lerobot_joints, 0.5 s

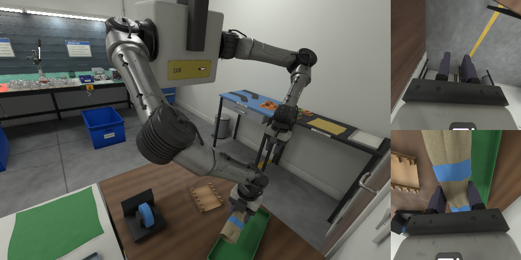R joints 66 10 -115 75 71 -58 -29, 470 -18 89, 0 0 -100, 97 25 0, 45. L joints 83 56 -124 119 64 -59 -10, 379 279 209, 0 0 -100, -99 -14 0, 25. Torso joints 569. Base. Camera 666 -435 644, -67 56 -48, 61 79 8
{"right_j1.pos": 66.1, "right_j2.pos": 10.1, "right_j3.pos": -114.7, "right_j4.pos": 75.3, "right_j5.pos": 71.5, "right_j6.pos": -57.8, "right_j7.pos": -28.9, "right_grip.pos": 48, "left_j1.pos": 83.1, "left_j2.pos": 55.7, "left_j3.pos": -123.6, "left_j4.pos": 119.4, "left_j5.pos": 64.3, "left_j6.pos": -58.9, "left_j7.pos": -9.8, "left_grip.pos": 27, "t1.pos": 569.2, "forward.pos": 0.0, "left.pos": 0.0, "turn_left.pos": 0.0}

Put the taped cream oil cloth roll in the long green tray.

{"right_j1.pos": 63.1, "right_j2.pos": 7.2, "right_j3.pos": -113.7, "right_j4.pos": 61.2, "right_j5.pos": 76.3, "right_j6.pos": -54.9, "right_j7.pos": -42.2, "right_grip.pos": 40, "left_j1.pos": 83.0, "left_j2.pos": 55.5, "left_j3.pos": -123.5, "left_j4.pos": 119.2, "left_j5.pos": 64.4, "left_j6.pos": -58.8, "left_j7.pos": -9.8, "left_grip.pos": 27, "t1.pos": 569.7, "forward.pos": 0.1, "left.pos": 0.0, "turn_left.pos": 0.0}
